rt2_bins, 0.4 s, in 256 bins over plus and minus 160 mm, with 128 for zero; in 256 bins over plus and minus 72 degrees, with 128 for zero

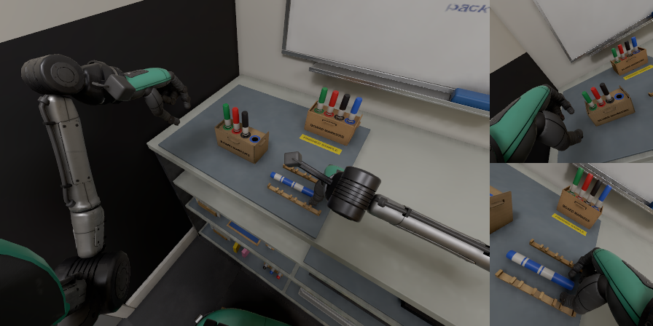R 454 -57 24, 6 19 -98, 95 -32 0, 18, tips 15 24 124, 15 70 126, 6 44 74, -10 40 66, -22 39 59. L 483 279 197, 27 -21 -94, -93 20 -31, 18, tips 15 -24 125, 15 -70 126, 6 -43 74, -10 -40 66, -21 -39 60. Base. Head 16 42. Camera 138 22 482, 62 20 -76, 26 -96 -4

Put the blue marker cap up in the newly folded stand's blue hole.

0 128 128 128 128 128 128 228 128 133 128 128 124 128 128 128 128 128 128 128 128 128 128 128 128 128 128 128 128 207 128 128 128 128 128 128 128 128 128 128 128 128 128 128 128 128 128 128 128 128
